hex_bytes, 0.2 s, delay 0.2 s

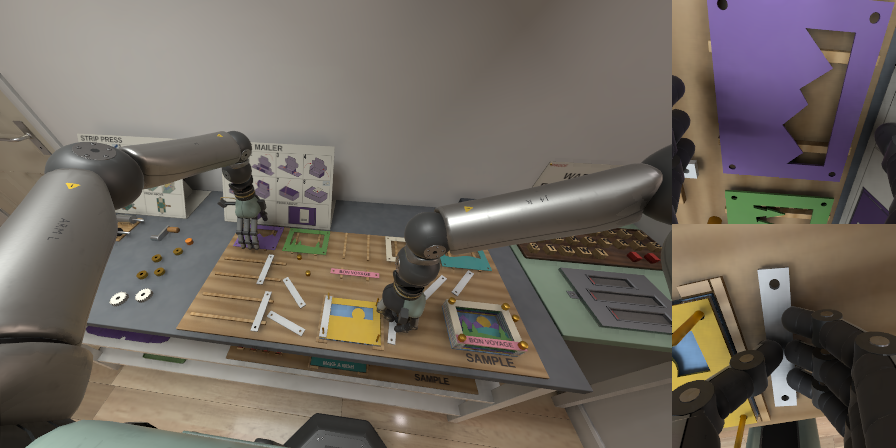R 152 570 253, 1 100 1, 97 -1 -25, 0, tips 0 -10 145, 23 8 147, 0 8 146, -23 8 147. L -273 552 554, 1 100 -2, 12 2 99, 122, tips 0 71 145, 23 -69 147, 0 -69 147, -23 -69 147. Base. Camera 604, 0 69 73, 100 0 0

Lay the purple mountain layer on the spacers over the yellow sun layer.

8038017C8800800800FFF800800800800800800800800800800800800800800800800800800075800800800800800800800800800800800800800800800
